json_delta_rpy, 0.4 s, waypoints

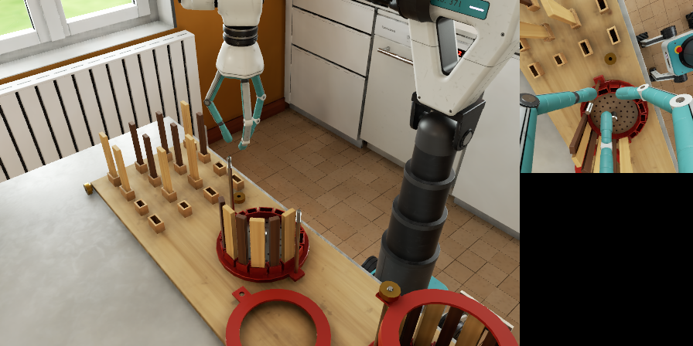R 460 -179 1107, 6 -1 -100, -61 79 -4, 28, tips 0 -21 200, 18 10 199, -18 10 199. Base. Camera 906 454 1635, -48 -61 -62, -78 63 -2

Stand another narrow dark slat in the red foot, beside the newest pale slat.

{"arm": {"position": {"x": -26.4, "y": -141.1, "z": -4.7}, "rotation": {"roll": -2.6, "pitch": 0.0, "yaw": 32.0}, "thumb": {"thumb_x": 0.0, "thumb_y": 0.1, "thumb_z": 0.0}, "index": {"index_x": 0.1, "index_y": 0.0, "index_z": -0.1}, "middle": {"middle_x": 0.2, "middle_y": 0.1, "middle_z": 0.2}}}
